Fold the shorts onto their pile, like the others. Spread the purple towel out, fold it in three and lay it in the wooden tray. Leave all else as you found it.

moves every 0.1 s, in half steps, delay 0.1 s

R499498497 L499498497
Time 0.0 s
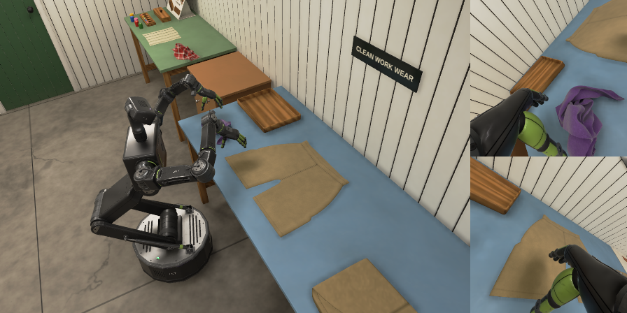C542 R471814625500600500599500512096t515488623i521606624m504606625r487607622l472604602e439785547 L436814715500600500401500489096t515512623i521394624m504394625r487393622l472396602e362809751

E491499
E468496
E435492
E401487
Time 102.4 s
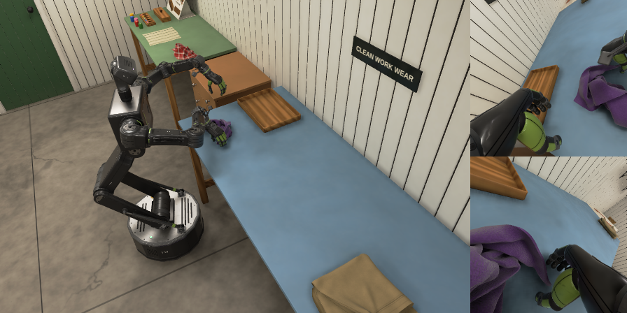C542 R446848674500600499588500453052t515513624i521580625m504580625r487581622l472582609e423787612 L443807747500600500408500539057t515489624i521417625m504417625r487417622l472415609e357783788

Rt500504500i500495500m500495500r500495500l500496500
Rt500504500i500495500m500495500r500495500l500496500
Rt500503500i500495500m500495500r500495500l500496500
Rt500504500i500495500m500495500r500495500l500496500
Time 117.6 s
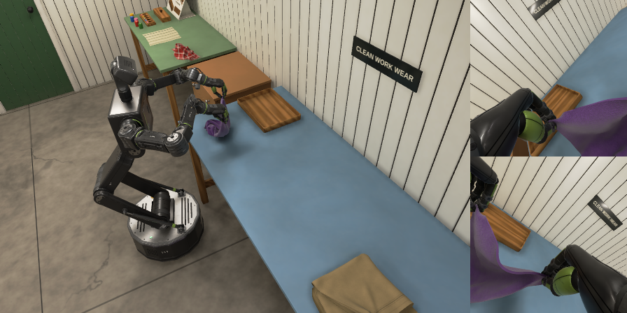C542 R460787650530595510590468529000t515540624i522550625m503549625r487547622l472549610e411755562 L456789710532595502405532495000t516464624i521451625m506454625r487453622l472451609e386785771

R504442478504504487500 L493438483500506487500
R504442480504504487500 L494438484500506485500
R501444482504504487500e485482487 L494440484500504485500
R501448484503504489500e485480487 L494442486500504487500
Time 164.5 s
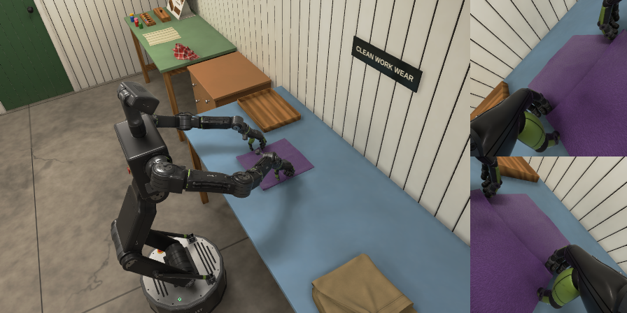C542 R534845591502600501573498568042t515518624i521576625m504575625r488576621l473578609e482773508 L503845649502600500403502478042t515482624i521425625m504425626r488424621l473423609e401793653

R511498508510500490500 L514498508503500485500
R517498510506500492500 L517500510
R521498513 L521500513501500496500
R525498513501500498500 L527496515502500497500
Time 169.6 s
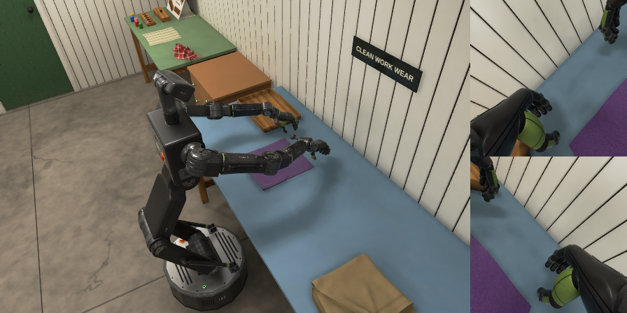C542 R583838618511599510574485566042t515518624i521576625m504575625r488576621l473578609e515772538 L552837675514599504404515475042t515482624i521425625m504425626r488424621l473423609e445787666

R467504481492516511500 L473506480496486512500
R470508483492518511500 L475508479495484514500
R473512485492518511500 L480512483494482515500
R481516489492514511500 L484516488495486514500
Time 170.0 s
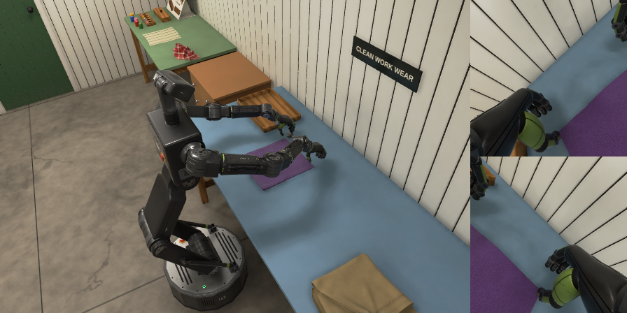C542 R577839614504600503582495557042t515518624i521576625m504575625r488576621l473578609e516772536 L547839672505600502407505464042t515482624i521425625m504425626r488424621l473423609e445788665

R485520494493510510500 L487518490496490509500
R488522496495506506500 L490522493498494506500
R491520498496502505500 L494522495498498506500
R495512496 L497514498
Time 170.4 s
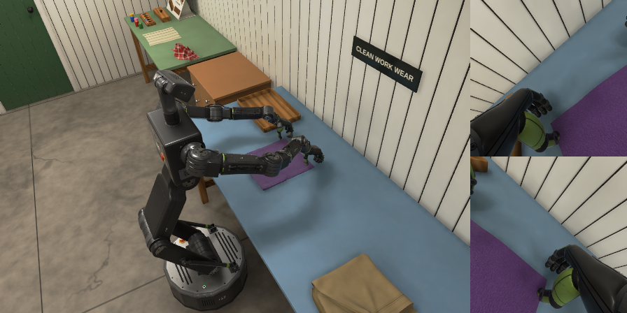C542 R575845613498600499586503551042t515518624i521576625m504575625r488576621l473578609e514773539 L545844670498600499409498458042t515482624i521425625m504425626r488424621l473423609e446789662

R497502498500500500500 L498502499500500500500
hold
hold
L497496498
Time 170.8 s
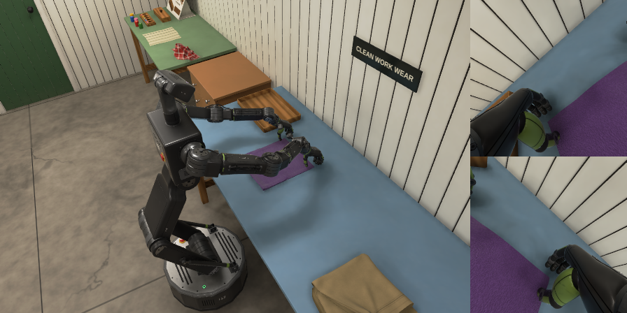C542 R575846612497600498586503551042t515518624i521576625m504575625r488576621l473578609e514774539 L545846670497600498409497458042t515482624i521425625m504425626r488424621l473423609e447789662

hold
R497500500 L498500499
R497502500 L497504500
R496506499 L498506499
R497506498 L497506498
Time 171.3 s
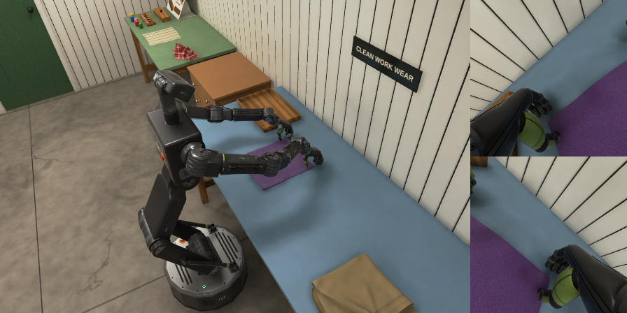C542 R575847613497600498586503551042t515518624i521576625m504575625r488576621l473578609e514774540 L545847670497600498409497458042t515482624i521425625m504425626r488424621l473423609e447789661

R497508498 L497506498
R498506499 L496508499
R498504499 L497506500
hold
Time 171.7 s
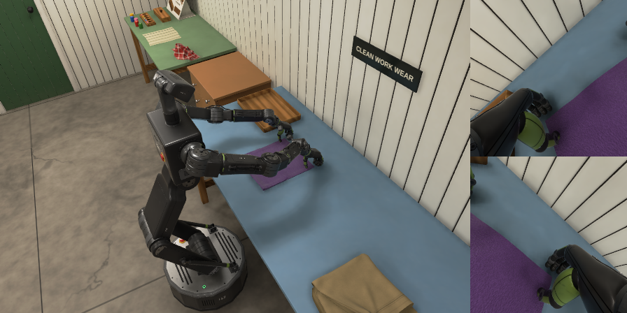C542 R575849613497600498586503551042t515518624i521576625m504575625r488576621l473578609e513775541 L545848670497600499409497458042t515482624i521425625m504425625r488424621l473423609e447789661

R497500498
hold
Rt500501500 Lt500499501
L496502499
R498502499 L496504499i500500501
R498504499 L496506499
hold
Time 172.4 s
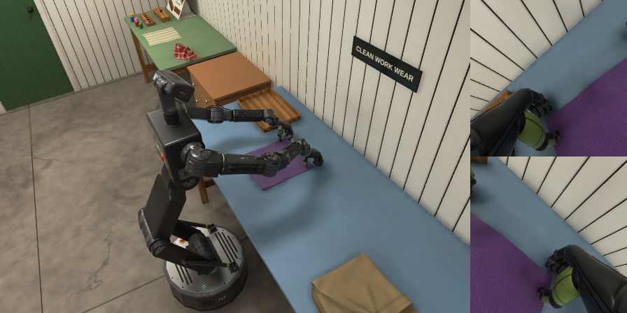C542 R575849612497600498586503551042t515518624i521575625m504575625r488576621l473578609e513776541 L545848670497600498409497458042t515482625i521425626m504425625r488424621l473423609e447789661

hold
Rt499505500i500495500m500495500r500495500l500495500 Lt500493500i500507500m500505500r500505500l500504500
Rt500505500
Rm500495500r500495500l500496500 Lt500493499i500508499m500506499r500505500
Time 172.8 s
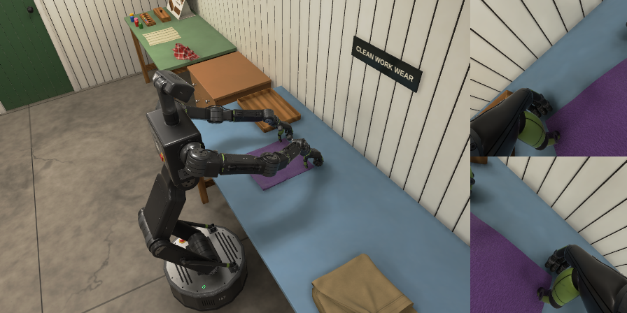C542 R575849612497600498586503551037t515520624i521572625m504571625r488572621l473574609e513776542 L545848670498600498409497458035t515479625i521429626m504429626r488428621l473426609e447789660

Rt500505500i500495500m500495500r500495500l500495500 Lt500493499i500508499m500505500r500505500l500504500
Rm500495500r500495500l500495500 Lt500493499i500507499m500505500r500505500l500504500
Rt500505500i500495500m500495500r500495500l500495500 Lt500499500i500505500m500505500r500505500l500504500
Rt500506500i500495500m500495500r500495500l500495500 Li500504500m500505500r500505500l500505500
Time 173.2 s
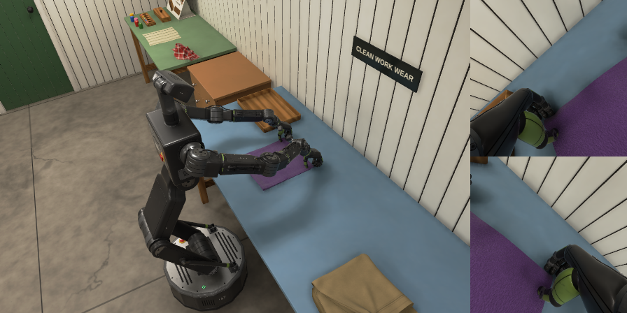C542 R574849612497600498586504551030t515521625i521567625m504565625r488566621l472568609e513776542 L545848669497600498409497458024t515476625i521438625m504435625r488434621l473430609e447789660

Rt500506500i500495500m500495500r500495500l500495500 Li500504500m500505500r500505500l500505500
Rt500502500i500495500m500495500r500495500l500495500 L497506500i500505500m500505500r500505500l500505500
Ri500495500m500495500r500495500l500494500 Li500504500m500505500r500505500l500506500
Ri500495500m500495500r500495500l500494500 Li500505500m500505500r500505500l500506500
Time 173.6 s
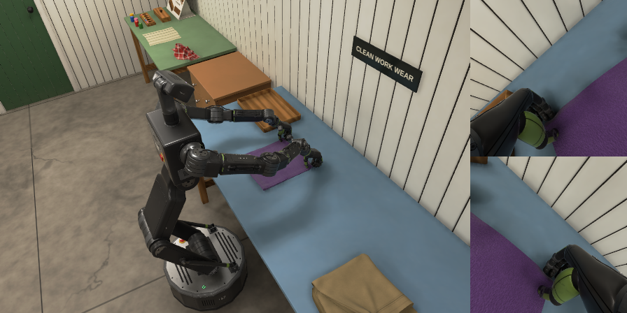C542 R575849612497600498586504551022t515522625i521560625m504559625r488560621l472562609e513776542 L545848669497600498409497458019t515477625i521443625m504441625r488440622l473437610e448789660

Ri500495500m500495500r500495500l500494500 Li500505500m500505500r500505500l500506500
Ri500495500m500495500r500495500l500494500 Li500505500m500505500r500505500l500506500
Ri500495500m500494500r500495500l500494500 Li500505500m500505500r500505500l500506500
Ri500494500m500494500r500495500l501494500 Li500505499m500505500r500505500l500506500
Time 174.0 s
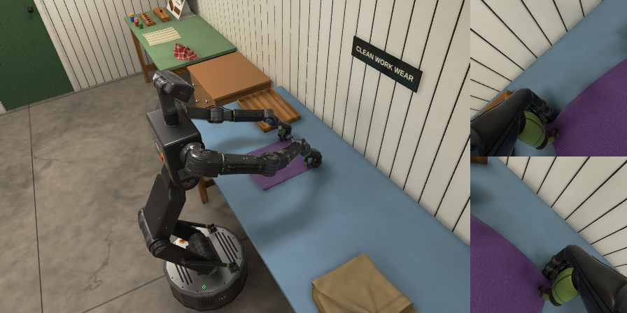C542 R575849612497600498586504551016t515522625i521554626m504552626r488553622l472554610e513776542 L545848669497600498409497458013t514477625i521448626m504448626r488447622l472445610e448789660

Ri500494499m500494499r500495500l501495500 Li500505499m500505500r500505500l500506500
Ri500494498r500495500 Lt501489499m500502499r500505500
Rt501518496i500494497m500497498 Lt502477494i499509496m500504497
Rt503530492i499490496m501495497 Lt504466488i498514493m500507495
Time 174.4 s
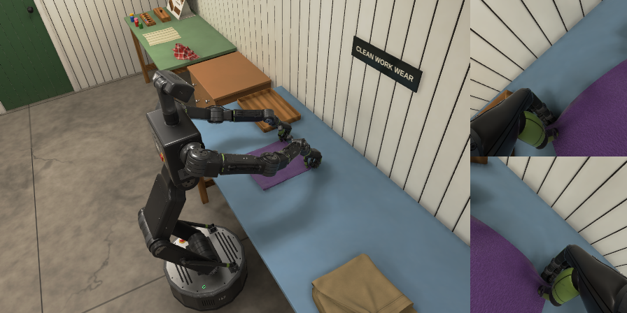C542 R575849612497600498586504551006t515525624i521547624m504546624r488547622l473549610e513776542 L545848669497600498409496458002t515471624i521454624m504452624r488453622l472451610e447789660

Rt504536487i498487494m501494496 Lt504467487i498515492m501507496
Rm501493497 Lt504470488
Rt504531487i498485493m500492496 Lt503470488i497516492
Lm500507497
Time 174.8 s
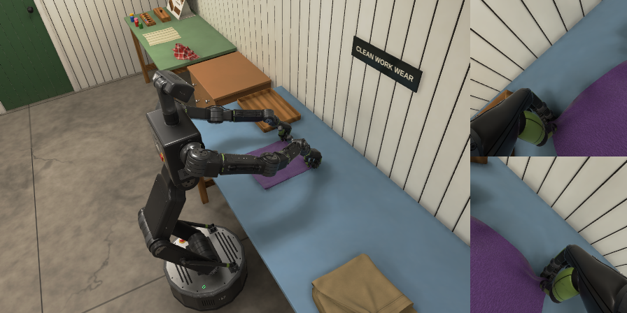C542 R575849612497600498586503551000t515532624i522547624m505546625r488547622l473549610e513776542 L545848670497600498409497458000t515467624i521452625m506453624r488453622l472451610e447789660

Rt503531487
Rt504532487i498484492 Lt503470487
Lt503469487m499508496
hold
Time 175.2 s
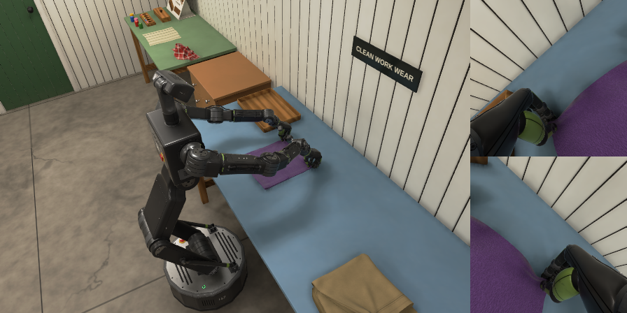C542 R575849612497600498586503551000t515532624i521546624m503546624r488547622l473549610e513776542 L545848670497600498409497458000t515467624i522452625m505454624r488453622l472451610e447789660

Rt504533486
Lt503469487
hold
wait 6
R494490498501500498500 L496492499501500498500
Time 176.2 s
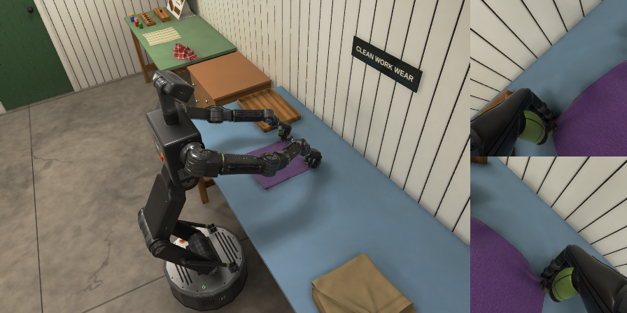C542 R575849612497600498586503551000t515532624i522547624m503546624r488547622l473549610e513776542 L545848670497600498409497458000t516466624i522452625m503455624r488453622l472451610e447789660

R492474497504498495500 L494476498504502495500
R491462496505498494500e514478468 L491464496503502492500t503469486
R488456493505498494500 L485458494503502492500
R484456491503496492500 L483456493503502492500
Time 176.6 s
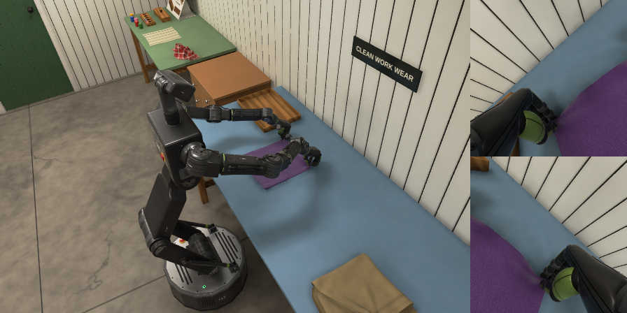C542 R573842612501600501585499552000t515533624i522547625m503546624r488547622l473549610e516772535 L543842669501600501409501459000t516466624i522451625m503455624r488453622l472451610e443790665

R483458490503496492500 L483458493503504492500
R481460489505498494500 L482460491503504492500
R480460487506498492500 L480460490503504492500
R475458487506498492500 L472460487503502492500e474500525
